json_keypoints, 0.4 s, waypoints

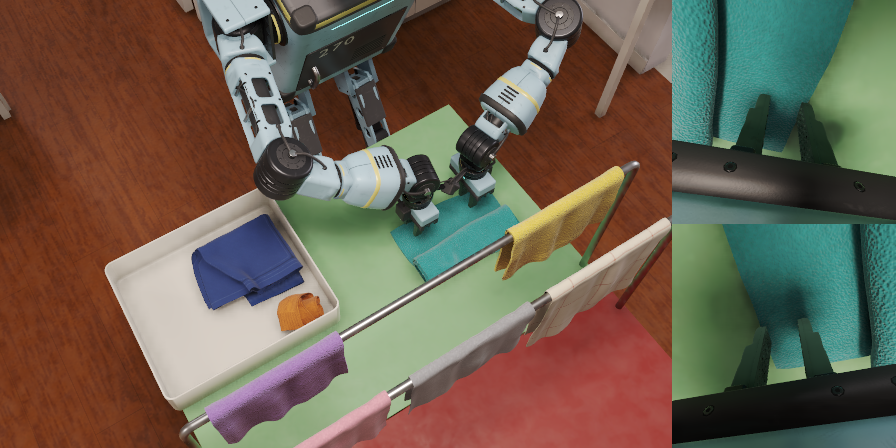R 463 -69 802, -1 -2 -100, 100 0 -1, 28. L 468 84 800, 1 0 -100, -100 0 -1, 28. Base. Camera 1150 -612 2372, -44 22 -87, 51 86 -4
{"right": {"points": [463.9, -66.4, 922.0, 439.1, -69.4, 802.2, 487.4, -69.1, 801.9]}, "left": {"points": [467.0, 83.9, 919.9, 444.0, 84.6, 799.6, 492.2, 84.4, 800.1]}, "base": [0.0, 0.0, 0.000]}

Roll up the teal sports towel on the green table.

{"right": {"points": [464.2, -66.3, 920.4, 439.6, -69.2, 800.5, 487.8, -69.0, 800.3]}, "left": {"points": [466.7, 84.2, 917.9, 445.2, 84.9, 797.7, 490.4, 84.7, 798.1]}, "base": [0.0, -0.1, 0.000]}
